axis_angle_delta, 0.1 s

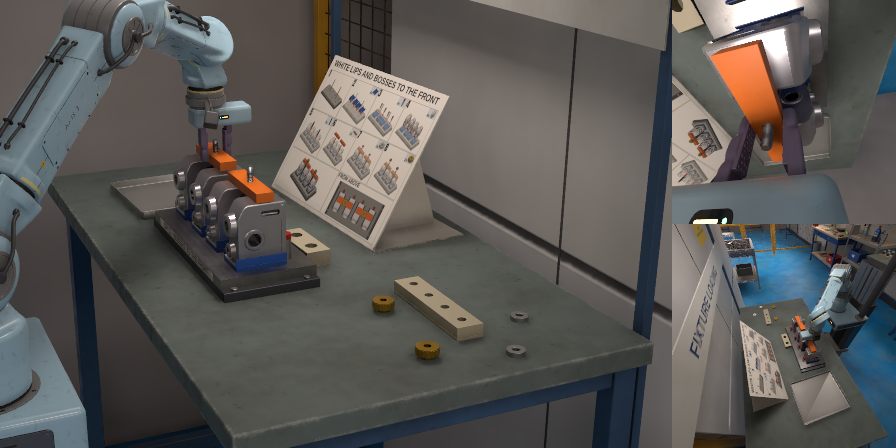R 531 424 159, 0 0 -100, -100 0 0, 30. Base. Camera -62 -1403 707, 40 86 -33, 91 -42 0

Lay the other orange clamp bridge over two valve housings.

position: 0.0 -0.1 -0.4; rotation: 0.08 -0.90 -0.43 0.1; gripper: 4.5
